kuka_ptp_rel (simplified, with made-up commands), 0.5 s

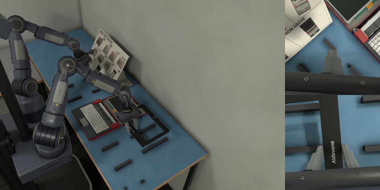R joints -49 64 -81 100 30 51 59, 476 -294 83, 1 -35 -94, -100 -2 0, 38. L joints 27 14 32 111 -15 42 -37, 457 186 157, 27 -30 -91, -73 -68 1, 0. Torso joints 481. Base. Camera -8 -1016 1160, 44 58 -68, 83 -56 5

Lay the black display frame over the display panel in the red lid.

R: PTP_REL {A1 -11.53, A2 7.10, A3 1.81, A4 -4.89, A5 1.66, A6 9.60, A7 14.51}
R: GRIP(32.4)
